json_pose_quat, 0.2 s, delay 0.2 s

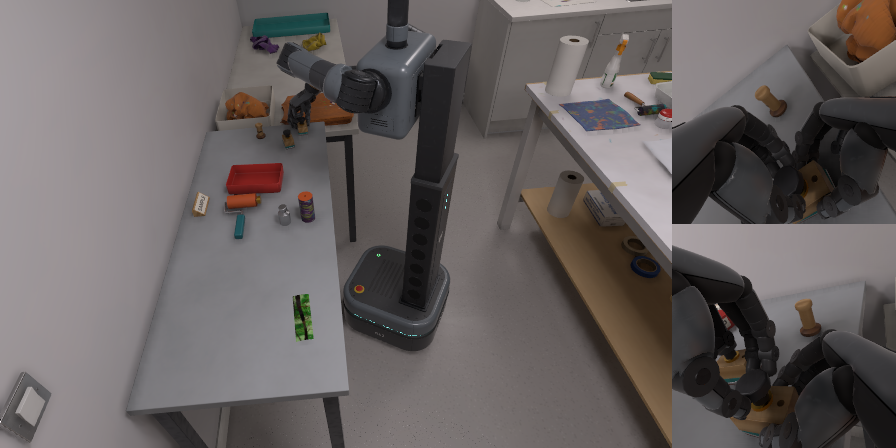R 538 -152 908, -50 65 -57, 80 61 0, 34, tips 17 17 124, 25 67 125, 6 67 124, -14 43 56. L 523 -141 949, -1 0 -100, -79 -61 1, 28, tips 17 -24 123, 25 -68 125, 6 -67 125, -13 -40 67. Base. Camera -394 1221 1873, 36 -62 -69, -89 -45 -6
{"right": {"position": [0.538, -0.152, 0.908], "rotation": [0.415, -0.393, -0.794, -0.205], "gripper": 0.034, "thumb": [0.017, 0.017, 0.124], "index": [0.025, 0.067, 0.125], "middle": [0.006, 0.067, 0.124], "ring": [-0.014, 0.043, 0.056]}, "left": {"position": [0.523, -0.141, 0.949], "rotation": [0.002, 0.898, -0.440, -0.005], "gripper": 0.028, "thumb": [0.017, -0.024, 0.123], "index": [0.025, -0.068, 0.125], "middle": [0.006, -0.067, 0.125], "ring": [-0.013, -0.040, 0.067]}, "base": [0.000, 0.000, 0.000]}

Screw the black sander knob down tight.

{"right": {"position": [0.538, -0.152, 0.905], "rotation": [0.415, -0.394, -0.794, -0.204], "gripper": 0.019, "thumb": [0.018, 0.048, 0.116], "index": [0.024, 0.051, 0.120], "middle": [0.006, 0.054, 0.119], "ring": [-0.013, 0.043, 0.056]}, "left": {"position": [0.523, -0.143, 0.949], "rotation": [0.001, 0.707, -0.707, -0.003], "gripper": 0.009, "thumb": [0.019, -0.046, 0.117], "index": [0.024, -0.055, 0.121], "middle": [0.006, -0.055, 0.120], "ring": [-0.013, -0.040, 0.064]}}
